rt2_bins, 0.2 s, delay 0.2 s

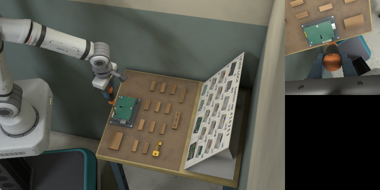R 459 5 220, 0 0 -100, -49 -87 0, 32. Base. Camera 645 -918 1544, -4 56 -83, 100 -6 -8

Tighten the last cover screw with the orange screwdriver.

0 128 128 128 128 128 47 254 128 128 128
